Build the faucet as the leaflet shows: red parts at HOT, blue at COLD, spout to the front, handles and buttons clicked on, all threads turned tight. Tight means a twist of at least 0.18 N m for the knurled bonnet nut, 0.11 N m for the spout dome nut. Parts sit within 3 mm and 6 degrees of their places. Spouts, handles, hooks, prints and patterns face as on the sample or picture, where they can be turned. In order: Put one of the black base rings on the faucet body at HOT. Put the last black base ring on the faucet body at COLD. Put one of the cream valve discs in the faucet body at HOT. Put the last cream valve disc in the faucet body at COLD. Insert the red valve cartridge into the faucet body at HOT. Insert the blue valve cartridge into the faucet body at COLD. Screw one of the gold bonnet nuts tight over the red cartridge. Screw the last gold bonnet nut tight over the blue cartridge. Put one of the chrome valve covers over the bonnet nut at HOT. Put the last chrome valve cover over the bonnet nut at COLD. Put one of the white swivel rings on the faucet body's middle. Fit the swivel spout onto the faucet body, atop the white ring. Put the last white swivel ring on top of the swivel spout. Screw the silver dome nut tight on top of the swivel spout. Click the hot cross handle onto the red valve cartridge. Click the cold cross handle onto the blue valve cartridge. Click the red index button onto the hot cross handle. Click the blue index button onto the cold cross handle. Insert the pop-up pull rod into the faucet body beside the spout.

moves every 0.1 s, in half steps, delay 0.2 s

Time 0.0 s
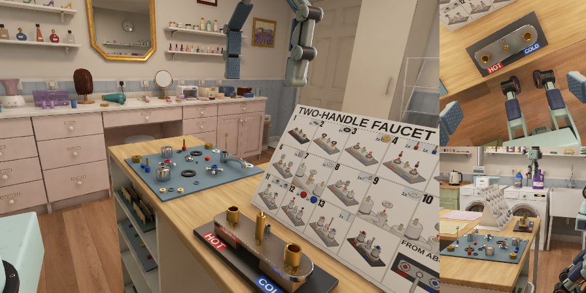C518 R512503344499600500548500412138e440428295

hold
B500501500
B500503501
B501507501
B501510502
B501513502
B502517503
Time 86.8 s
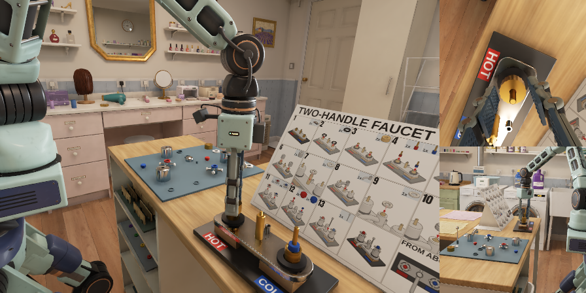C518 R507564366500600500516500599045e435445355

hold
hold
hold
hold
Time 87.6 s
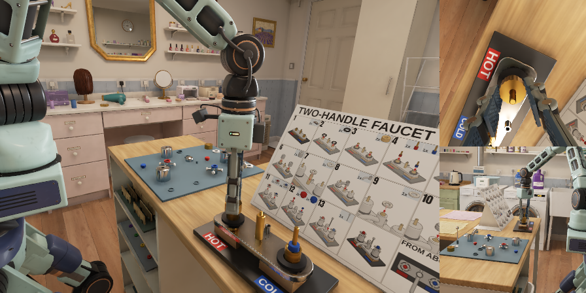C518 R507564366500600500516500599035e435445355

R500500500500580500500
R500500500500594500500
R500500500500602500500
R500500500500604500500
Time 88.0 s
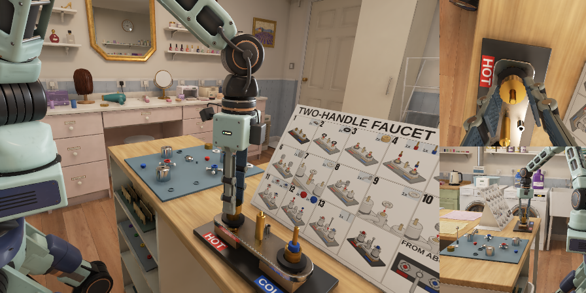C518 R507564366500600500559500581035e435444359

R501500502500606500500
R501500502502604499500
R501500502502604499500
R501500502502604499500
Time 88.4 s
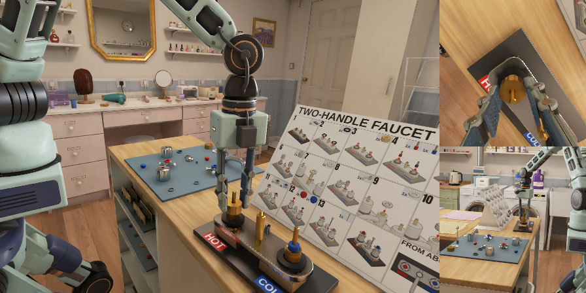C518 R507564366500600500599500516035e436443365

R501500502500604500500
R501500502500604500500
R501500502499604498500
R501500502499604498500
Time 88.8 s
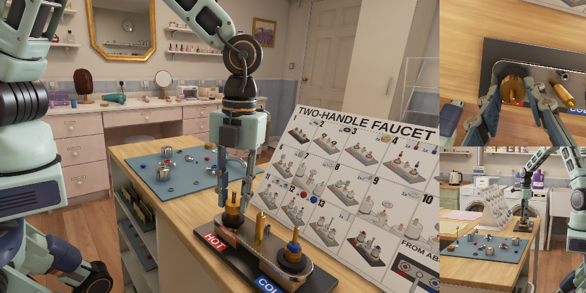C518 R507564366499600500580501441035e436442371

R501498502501604497500
R503498501501604497500
R503498501500604500500
R503498501500604500500
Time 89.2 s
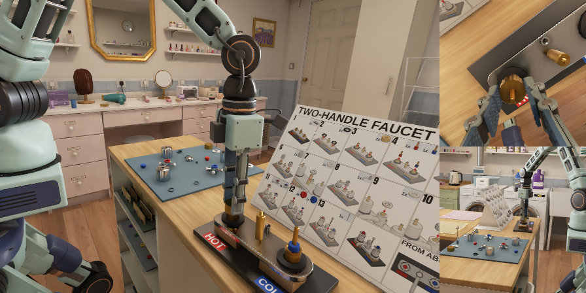C518 R507564366500600500514500401035e437442376

R503498501500602500500
R503498501499602498500
R503498501499604498500e501500519
R502498499500604500500
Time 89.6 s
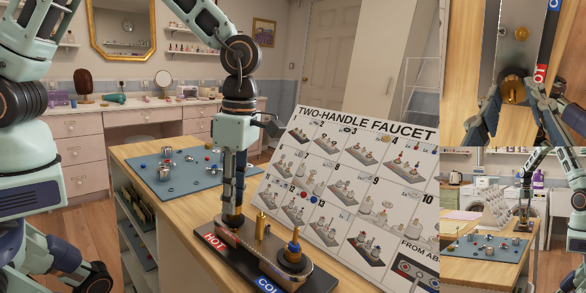C518 R507564366499600500440500420035e438443382

R502498499502604499500
R502498499499606498500
R500498500499604498500
R500498500499604498500
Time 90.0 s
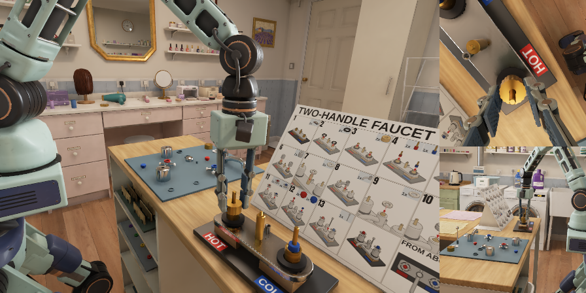C518 R507564366499600500401499487035e439444387

R500498500500604500500
R500498500500604500500
R500498500499604498500
R500498500499604498500
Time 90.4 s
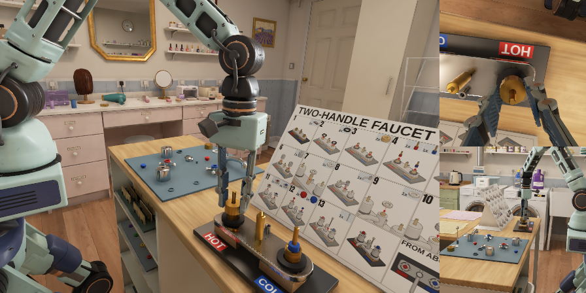C518 R507564366499600500421499561035e440445393

R500498500499604498500
R500498500500602500500
R500498500500584500500
R500498500500556500500
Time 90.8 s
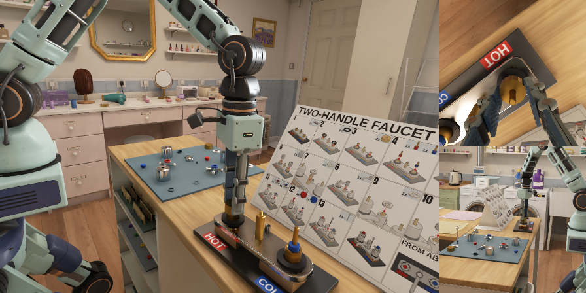C518 R507564366500600500488500599035e441448400

R500498500500530500500
hold
hold
hold
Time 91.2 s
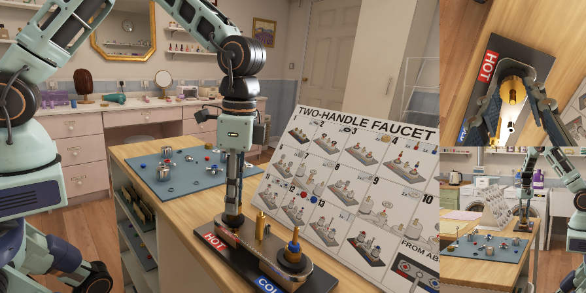C518 R507564366500600500525500597035e442449403

hold
hold
R501496502
hold
hold
R500496500500500500510
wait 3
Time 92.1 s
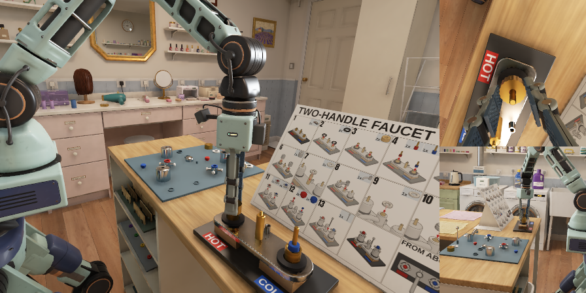C518 R508564366500600500525500597039e441449403

R498502501500488500500
R498502501500460500500
R500500500500432500500
R502498499500412500500
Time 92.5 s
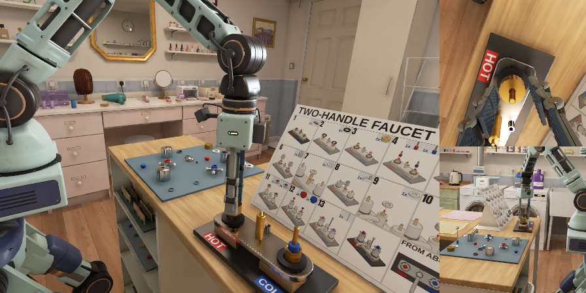C518 R507564366500600500517500599045e441448402

R500500500500400500500
R500500500500396500500
R500500500500396500500
R500500500500396500500
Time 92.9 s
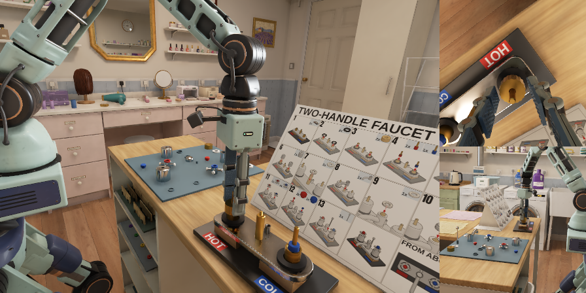C518 R507564366500600500451500587045e440446395

R500500500500398500500
R500500500500396500500
R500500500500396500500
R500500500500394500500
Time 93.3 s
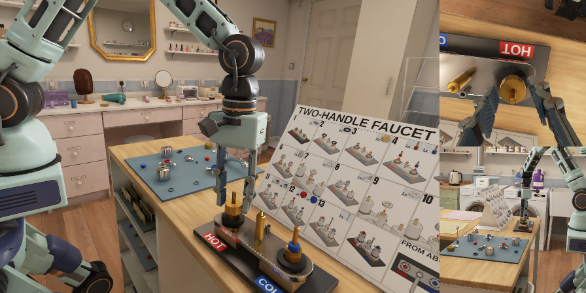C518 R507564366500600500404500527045e439444389

R500500500500396500500
R500500500500396500500
R500498500500396500500
R500500500500396500500
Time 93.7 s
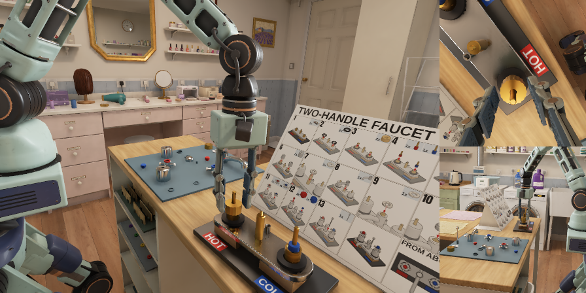C518 R507564366500600500413500450045e438443383

R500500500500396500500
R500500500500396500500
R500500500498396501500
R500500500498396501500
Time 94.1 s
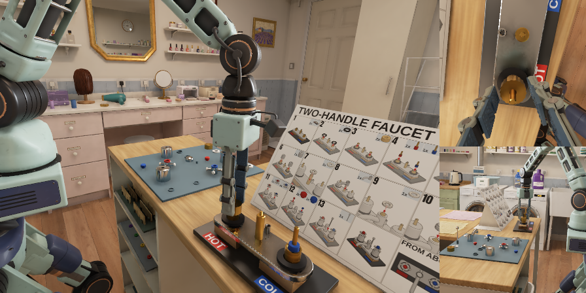C518 R507564366500600500475500403045e437442378

R500500500500396500500
R500500500500396500500
R498500501500396500500e496502469
R500500500500398500500
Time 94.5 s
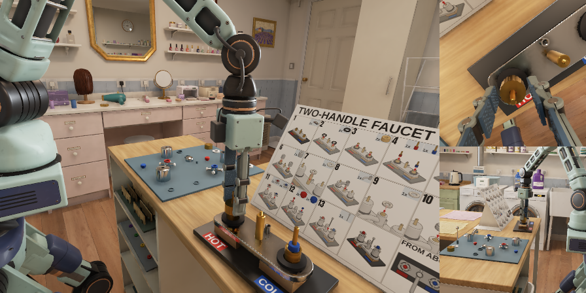C518 R507564366500600500551500414045e436442373

R499500498500396500500
R500500500498396501500
R500502500498396501500
R500502500500396500500
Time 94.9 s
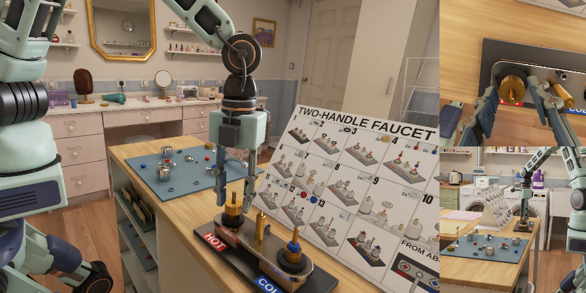C518 R507564366500600500597500476045e435442366

R500500500500398500500
R500498500500398500500
R501500502500396500500
R500500500500396500500
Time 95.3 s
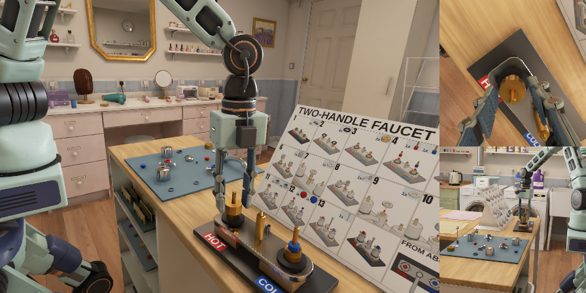C518 R507564366500600500586500552045e435443361

R500500500500406500500
R500500500500430500500
R500500500500458500500
R500500500500482500500
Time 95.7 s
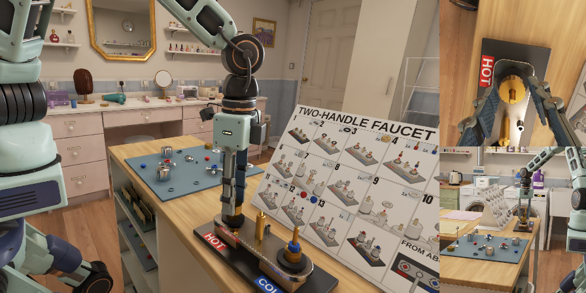C518 R507564366500600500529500596045e435445356

R500502500500496500500
hold
R500500500500500500483
hold
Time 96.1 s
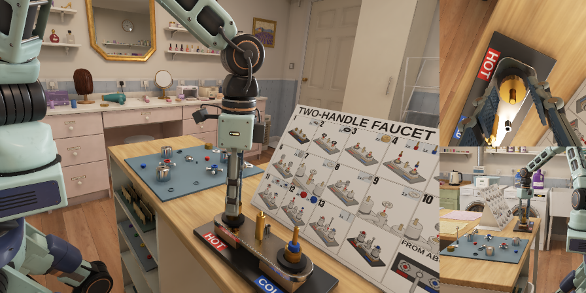C518 R507564366500600500516500599045e435445355

hold
hold
hold
hold
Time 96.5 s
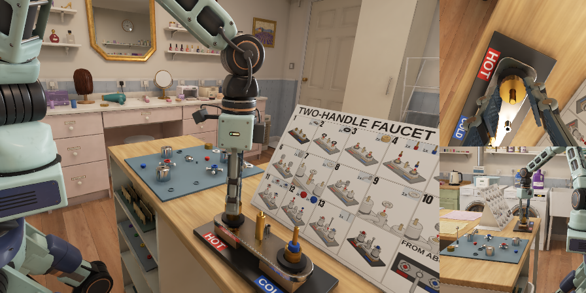C518 R507564366500600500516500599035e435445355

R500500500500512500500
R500500500500540500490
R500500500500568500500
R500500500500590500500
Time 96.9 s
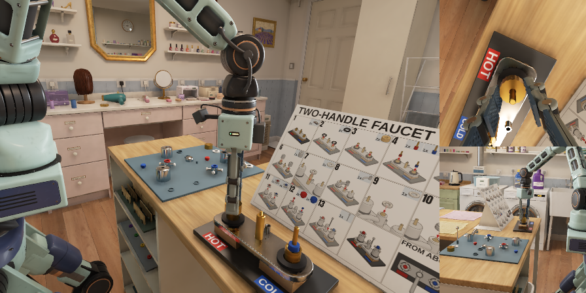C518 R507564366500600500523500597035e435445356

R500500500500600500500
R500500500500604500500
R501500502502604499500
R501500502502604499500
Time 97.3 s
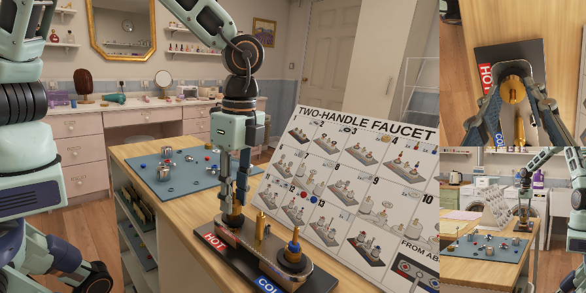C518 R507564366500600500579500561035e435443362

R501500502502604499500
R501500502500604500500
R501500502499606498500
R501500502499604498500
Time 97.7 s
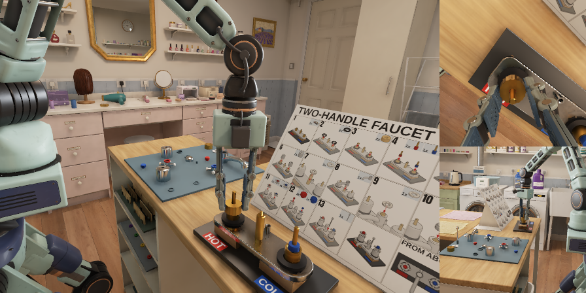C518 R507564366499600500599501486035e436443368

R501500502501604497500
R501500502501604497500
R501500502499604498500
R501500502500604500500
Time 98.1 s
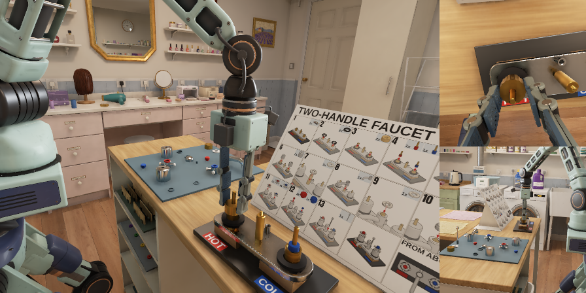C518 R507564366500600500560501420035e436442373

R503500501500594500500e500500514
R503500501500566500500
R503500501499544498500
R503500501499536498500
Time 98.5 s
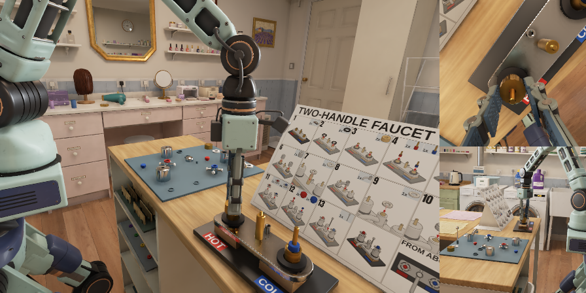C518 R507564366499600500492500400035e437443377

R503500501500534500500
R503500501500532500500
R503500501499544498500
R503500501499572498500
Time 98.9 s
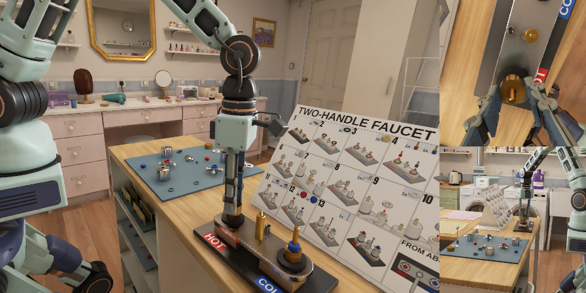C518 R507564366499600500464500407035e437443379

R503500501500594500500
R503500501500602500500
R502500499499602498500
R502500499499604498500
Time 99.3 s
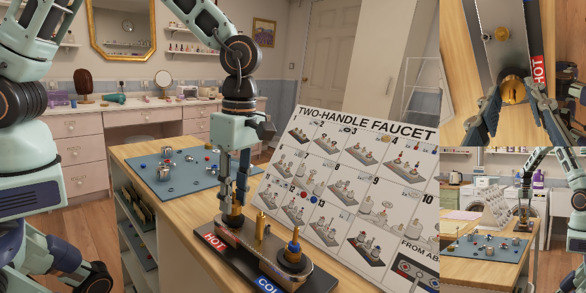C518 R507564366499600500419500442035e438443383

R502500499499604498500
R500500500500604500500
R500500500502606499500
R500500500499604498500
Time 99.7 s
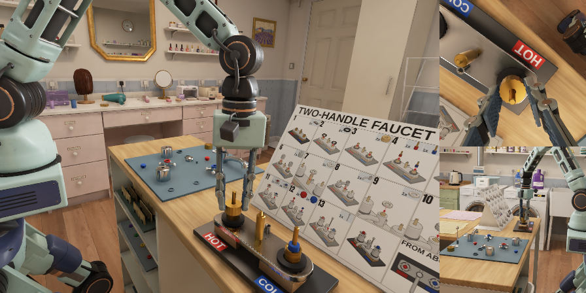C518 R507564366499600500401499516035e439444389

R500500500499604498500
R500500500500604500500
R500500500500606500500
R500500500500602500500
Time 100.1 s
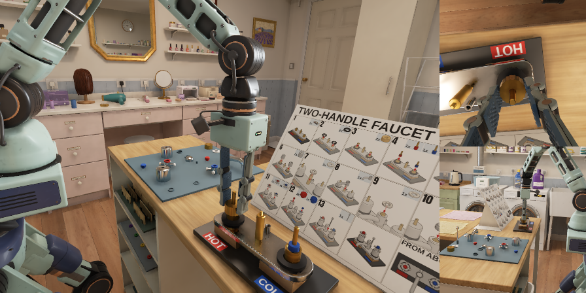C518 R507564366500600501443499582035e440446396

R500500500500594500500
R500498500500570500500
R500498500500542500500
R500498500500520500500
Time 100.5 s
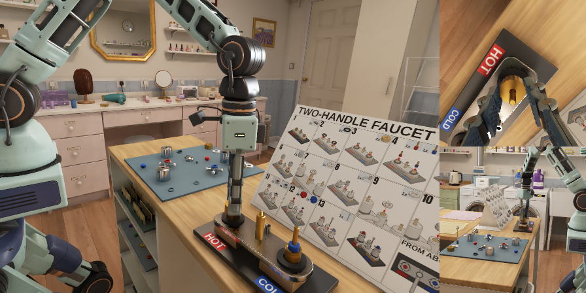C518 R507564366500600500512500599035e441449402

hold
hold
R501498502500498500510
hold
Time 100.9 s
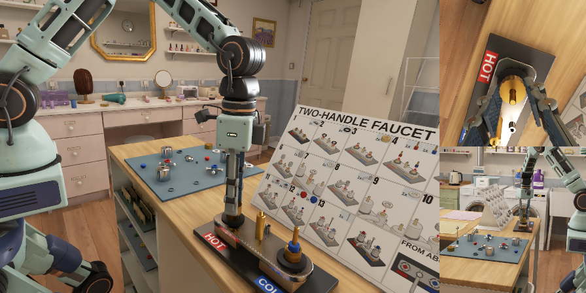C518 R507564366500600500525500597035e441450403

hold
hold
R497502499500498500500
R497502499500476500500
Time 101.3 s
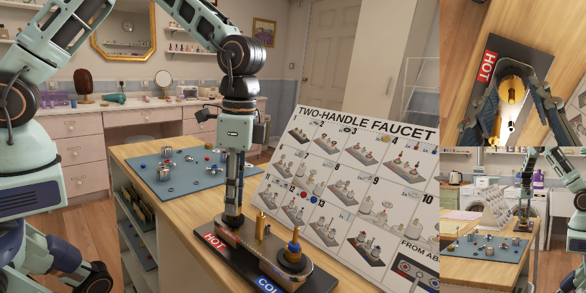C518 R508564366500600500524500597045e441449403

R500500500500446500500
R502500499500422500500
R500500500498408501500
R500500500498398501500
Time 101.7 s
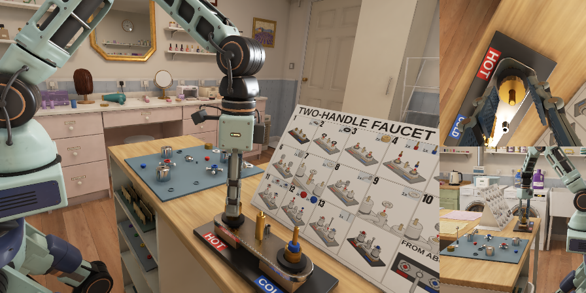C518 R507564366500600500497500600045e441448400

R500498500500398500500
R499498498500398500500
R500500500500398500500
R500500500500398500500
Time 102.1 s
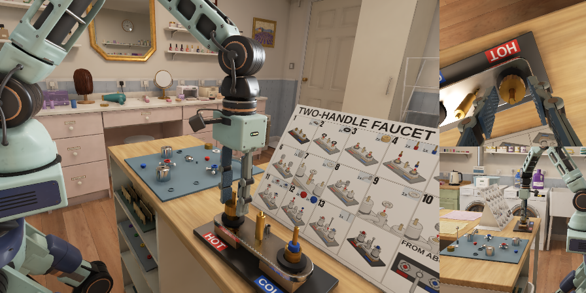C518 R507564366500600500429500571045e439445393

R500500500500398500500
R500500500500398500500
R500500500500398500500
R500500500500398500500
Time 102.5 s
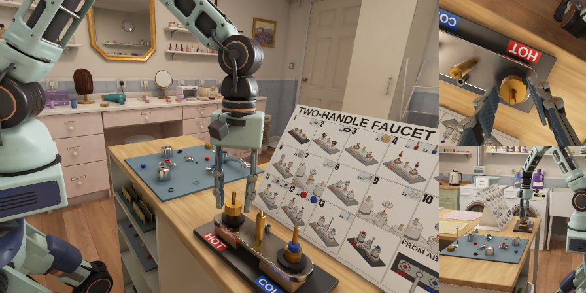C518 R507564366500600500400500501045e438444387

R500500500500398500500
R500500500498398501500e498496468
R500500500498400501500
R500500500500398500500
